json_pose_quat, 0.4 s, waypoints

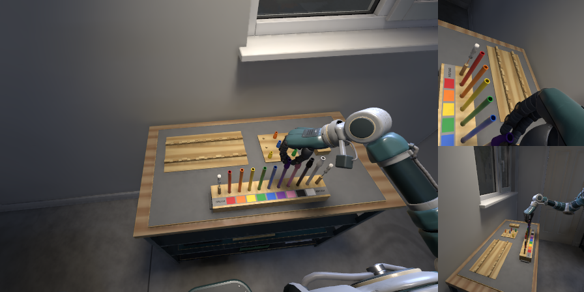R 415 -288 218, 0 2 -100, 65 76 2, 4, tips 15 37 124, 23 58 125, 6 55 125, -10 43 56, -22 42 51. Base. Head -10 52. Camera 126 -19 716, 61 -10 -79, -17 -98 0
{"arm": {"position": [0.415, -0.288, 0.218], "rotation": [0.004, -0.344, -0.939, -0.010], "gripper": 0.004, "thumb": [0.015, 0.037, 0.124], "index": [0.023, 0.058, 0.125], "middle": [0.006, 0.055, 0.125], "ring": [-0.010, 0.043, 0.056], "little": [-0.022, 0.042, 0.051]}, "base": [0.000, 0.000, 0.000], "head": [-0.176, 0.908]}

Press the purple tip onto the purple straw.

{"arm": {"position": [0.413, -0.287, 0.207], "rotation": [-0.005, -0.344, -0.939, 0.004], "gripper": 0.000, "thumb": [0.015, 0.045, 0.122], "index": [0.022, 0.053, 0.123], "middle": [0.006, 0.052, 0.124], "ring": [-0.010, 0.042, 0.056], "little": [-0.021, 0.041, 0.052]}}
